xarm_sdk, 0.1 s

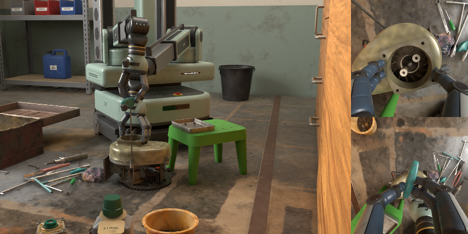R 625 -352 338, 6 -14 -99, -72 -69 6, 10, tips 0 -15 145, 12 16 147, -12 8 145. L 527 -314 166, 11 -15 -98, -88 -48 -3, 88, tips 0 53 145, 12 -54 146, -12 -51 145. Camera 1989 -900 585, -87 45 -21, 46 89 0
right.set_servo_cartesian([624.7, -351.7, 338.2, 176.6, -8.2, -45.5])
right.set_gripper_position(71)
right.move_thumb(0.0, -15.4, 145.4)
right.move_index(11.5, 16.2, 146.5)
right.move_middle(-11.5, 8.2, 145.0)
left.set_servo_cartesian([527.4, -313.6, 166.5, -178.5, -10.7, -61.4])
left.set_gripper_position(592)
left.move_thumb(0.0, 52.5, 144.9)
left.move_index(11.5, -53.6, 146.5)
left.move_middle(-11.5, -51.2, 145.1)

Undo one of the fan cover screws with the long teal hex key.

right.set_servo_cartesian([624.3, -352.6, 337.6, 176.4, -6.2, -36.3])
right.set_gripper_position(0)
right.move_thumb(0.0, 11.7, 131.0)
right.move_index(11.5, -9.0, 135.5)
right.move_middle(-11.5, -13.1, 132.5)
left.set_servo_cartesian([526.7, -315.5, 155.0, -178.4, -10.9, -63.2])
left.set_gripper_position(489)
left.move_thumb(0.0, 17.2, 140.1)
left.move_index(11.5, -25.6, 144.9)
left.move_middle(-11.5, -21.5, 143.5)
